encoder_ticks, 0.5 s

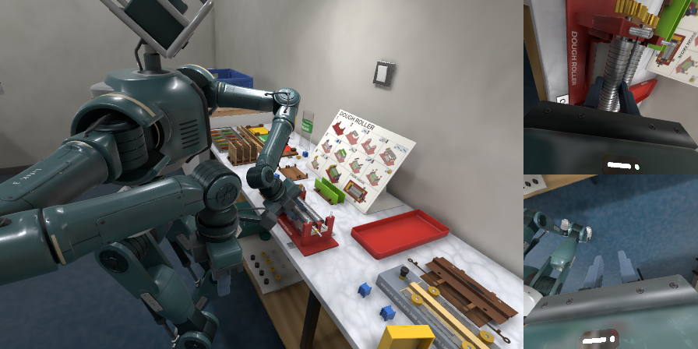R joints 92 96 -91 140 -90 90 13, 269 -346 174, 1 1 -100, 50 -86 -1, 27. L joints 89 4 -119 106 -129 95 51, 430 39 70, 59 33 -74, 64 37 67, 29. Torso joints 405. Base. Camera 363 -700 597, -7 88 -48, 99 10 4
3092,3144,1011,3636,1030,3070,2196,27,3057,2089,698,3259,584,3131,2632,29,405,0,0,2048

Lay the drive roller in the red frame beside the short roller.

3092,3145,1011,3636,1030,3070,2195,27,3055,2088,697,3257,582,3130,2633,44,405,0,0,2048
